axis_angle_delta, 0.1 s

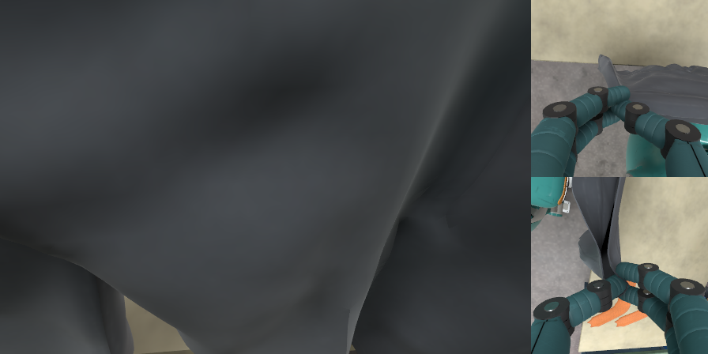R 275 -90 513, 22 1 -97, 94 27 22, 0, tips 0 -2 141, 12 5 144, -12 5 144. L 275 241 516, 21 1 -98, 0 -100 -1, 0, tips 0 1 142, 12 1 143, -12 -5 146. Base. Head -4 27. Camera 199 -6 270, 89 -6 -45, -7 -100 0

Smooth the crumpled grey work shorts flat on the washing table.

right position: 0.1 0.0 -2.6; rotation: -0.41 0.91 0.05 0.9; thumb: 0.0 1.9 -1.3; index: 0.0 -1.8 -0.9; middle: 0.0 -1.8 -1.0
left position: 0.0 0.0 -2.6; rotation: -0.22 0.98 0.02 1.0; thumb: 0.0 -2.3 -1.6; index: 0.0 1.5 -0.9; middle: 0.0 2.3 -1.4
base: 0.0 0.0 0.0
